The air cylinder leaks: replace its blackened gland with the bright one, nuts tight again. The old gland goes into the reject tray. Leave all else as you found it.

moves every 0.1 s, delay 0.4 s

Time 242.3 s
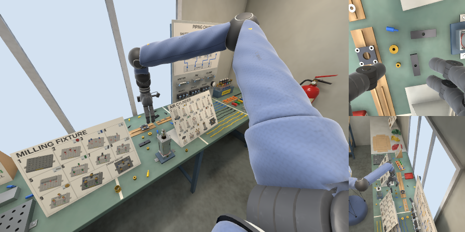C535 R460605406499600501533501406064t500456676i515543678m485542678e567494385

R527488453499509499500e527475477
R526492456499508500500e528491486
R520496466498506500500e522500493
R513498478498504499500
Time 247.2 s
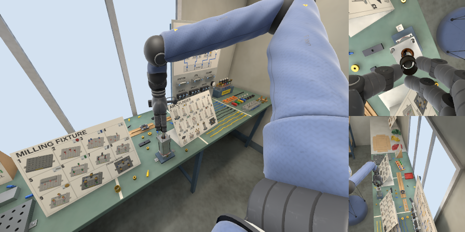C535 R481594372500600500509500400008t500483675i515522679m485507674e587481372

R462506534e462505512
R461508533e460506512
R459511532e458508511
R457512530e455510511
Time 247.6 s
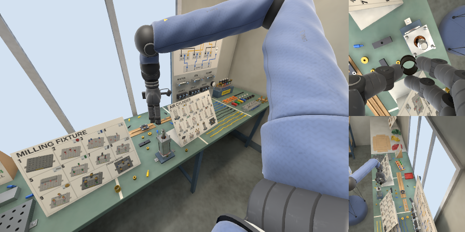C535 R471590383500600499509499400008t500484676i515522679m485507674e575479375

R456514528e454512510
R455516526e453514509
R454518523t500510496i500482493e452516508
R453519520e451517507
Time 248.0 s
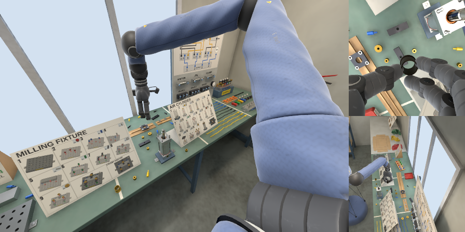C535 R454594397500600499509499400008t500484676i515522679m485507674e556482379

R453520517
R453522514
R452522512
R451522511
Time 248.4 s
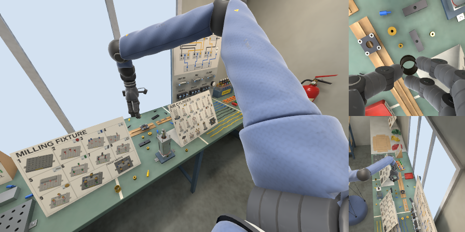C535 R436602408501600499509499400008t500483676i515522679m485507674e535487382

R451523510
R451523509e446524493
R451522508
R450521507
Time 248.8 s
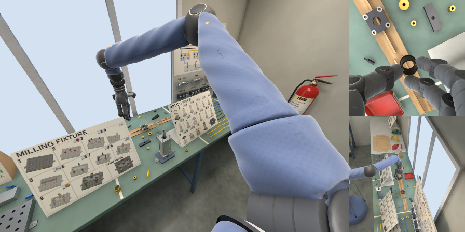C535 R416611415501600499509499400008t500483676i515522679m485507674e514496382

R450523507
R450522506
R450522505
R451522505
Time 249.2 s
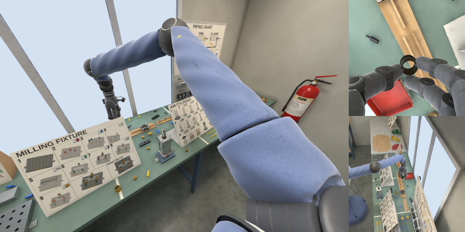C535 R396621420501600499509499400008t500483676i515522679m485507674e492505378

R453523505
R460520504i500481493
R472514501
R485507500
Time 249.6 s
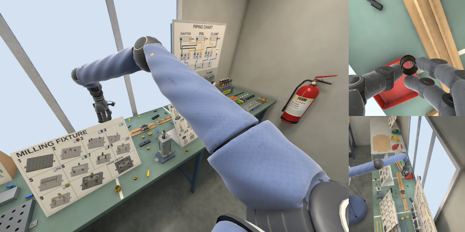C535 R375631423500600499509499400008t500483676i515522679m485507674e467520369

R495502500
hold
hold
hold
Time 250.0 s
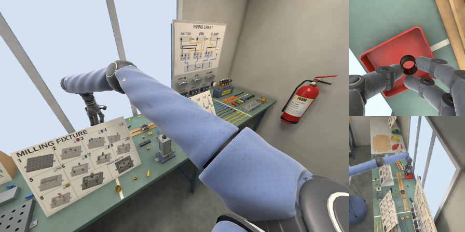C535 R361638425500600499509499400008t500483676i515522679m485507674e451533359

hold
hold
R502499497
hold
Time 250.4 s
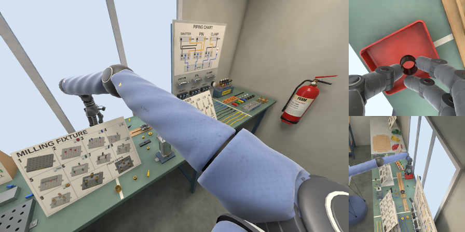C535 R359639425500600500509500400008t500483676i515522679m485507674e451534359

hold
R502499499
hold
R501500499
R501506499
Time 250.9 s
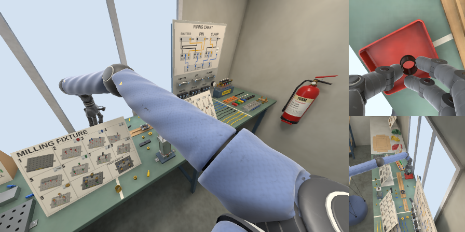C535 R360639425500600500509500400008t500483676i515522679m485507674e451533359

R501512500t500509497i500480492
R502519500500501500500
R501521499
R501518498500500500500
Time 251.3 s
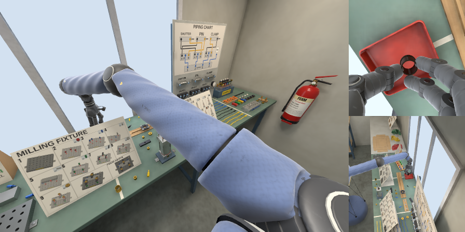C535 R360639425500600500509500400008t500483676i515522679m485507674e451534359

R501512498i500482493
R501504498
Ri500484494m500501501
Ri500483493m500501500
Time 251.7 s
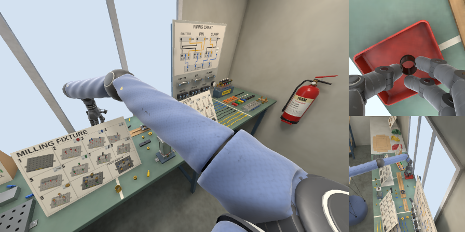C535 R360648426500600500508500400009t500482676i515521678m485507674e450540359

R501501498
Rt500507498i500487496
R501501498t500502499i500496499
Rt500499500i500501500
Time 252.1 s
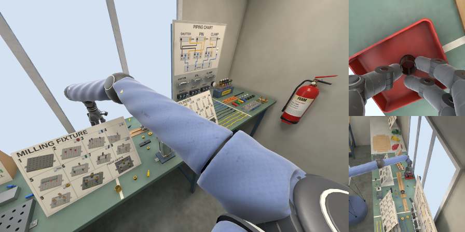C535 R360650426500600500508500400009t500482676i515520678m485507674e450541360

Rt500498500i500502500m500502501
R501500498t500497500i500503500m500504501
R501497498t500496500i500504500m500505501
R501494498t500491500i500508500m500515502
R501488498i500505500m500515502
R502482498i500501500m500512502
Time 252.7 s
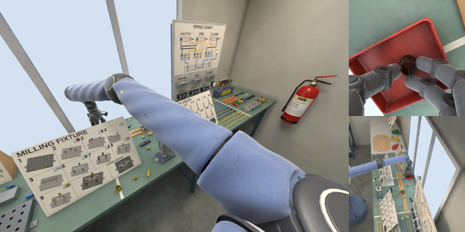C535 R360650426500600500508500400014t500480677i515523678m485509675e450542359

R505473498m500507502
R510468498
R523469499
R536473500m500501500
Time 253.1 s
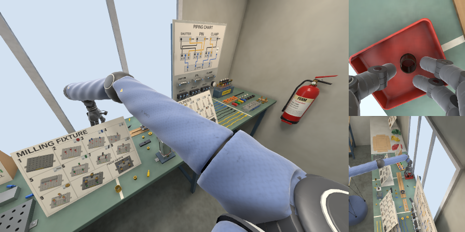C535 R360646426500600500508500400033t500471677i515529678m485524677e451539359

R547479500e549467530
R551485499e551471528
R553489499
R553492499
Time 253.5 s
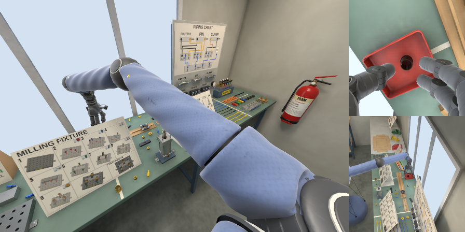C535 R368634426500600501508501400035t500471677i515528678m485527678e463525367

R554493498
R555494496
R554492492
R553492487e549486512
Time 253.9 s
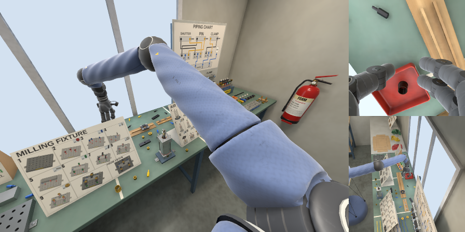C535 R389629426499600501508501400035t500471677i515528678m485528678e487512379

R551490482
R549490477
R547489472
R544489468e544489502
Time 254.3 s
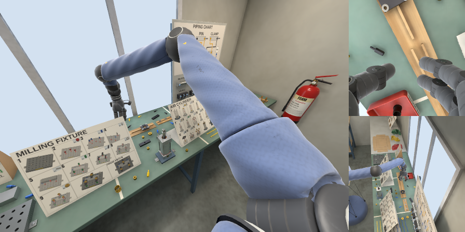C535 R412626423499600501508501400035t500471677i515528678m485528678e512505385

R540487465e540488499
R537487461e537490498
R533487457e534491497
R530488455e530493497
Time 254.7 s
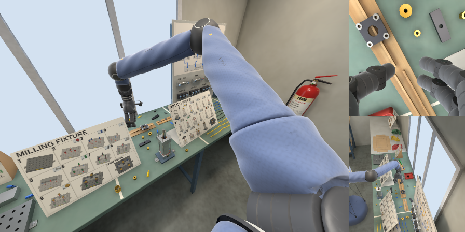C535 R432623412499600501508501400035t500471677i515528678m485528678e534499387

R525490451e524494497
R519492449e517495497
R512496446e508497498
R504499445e497498499
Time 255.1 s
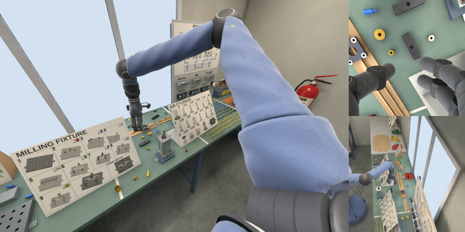C535 R447618395499600501508501400035t500471677i515528678m485528678e549494386

R496502445e485498499
R489506446
R482509447
R477511449
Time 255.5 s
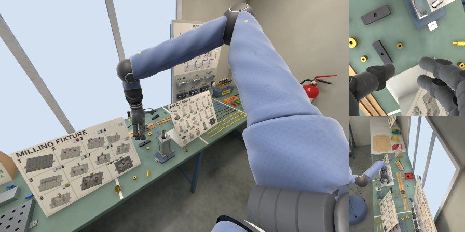C535 R452616373499600501508501400035t500471677i515528678m485528678e553491384

R474513452e455505499
R473515454e453506498
R472516455e451509497
R473518455e452513497
